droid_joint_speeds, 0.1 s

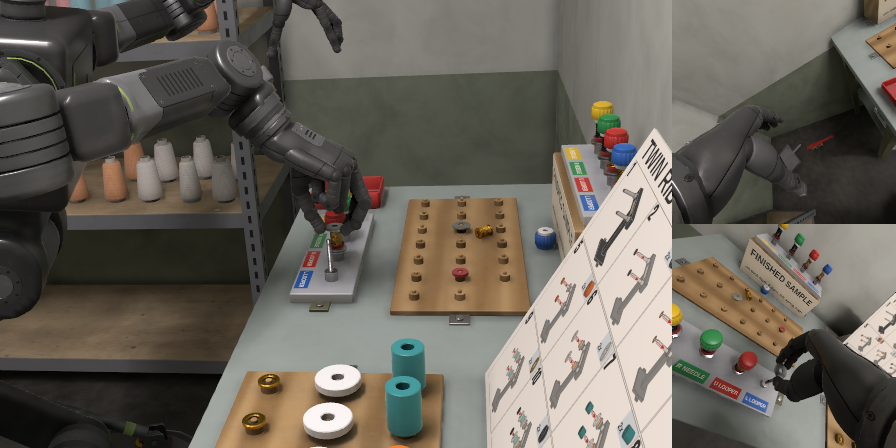R joints 134 75 -121 134 -120 75 -103, 446 -313 89, 4 -1 -100, 96 -26 4, 18, tips 15 31 124, 23 64 125, 6 64 125, -10 43 56, -22 42 51. L joints 96 61 -55 122 73 -98 55, 468 252 196, 0 0 -100, -100 0 0, 96, tips 15 12 123, 21 -106 124, 4 -106 125, -13 -107 122, -28 -104 102. Torso joints 178. Base. Camera 362 -1309 508, 8 92 -39, 99 -12 -7

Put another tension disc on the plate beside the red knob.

[-0.05, 0.04, -0.01, 0.03, -0.07, -0.02, 0.02, 0.97, 0.000, 0.000, 0.000, 0.000, 0.000, 0.000, 0.000, 0.000, 0.000, 0.000, 0.000, 0.000, 0.000, 0.000, 0.000, 0.00, 0.00, 0.00, 0.00, 0.00, 0.00, 0.00, 0.00, 0.000, 0.000, 0.000, 0.000, 0.000, 0.000, 0.000, 0.000, 0.000, 0.000, 0.000, 0.000, 0.000, 0.000, 0.000, 0.000, 0.000, 0.000, 0.00]
